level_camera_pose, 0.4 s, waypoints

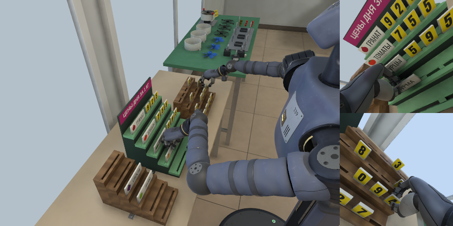R 197 838 1256, -18 97 19, -92 -23 32, 12, tips 15 32 124, 24 59 126, 6 61 125, -10 40 66, -22 39 59. L -30 821 730, -14 99 -8, 95 11 -29, 2, tips 15 -37 125, 24 -53 126, 7 -55 125, -11 -43 56, -22 -42 51. Base. Camera 1729, -3 64 76, 100 4 0
R549709564482597519408477532012t500500500i500500500m500500500r500500500l500500500 L493705433486599492595511471002t500500500i500500500m500500500r500500500l500500500 B500500500

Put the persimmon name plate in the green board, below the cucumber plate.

R549709564489598517407484533000t500506500i499491500m500493500l500501500 L493702432474597498590524463013t500507500i500491500m500494500r500500501l500500501
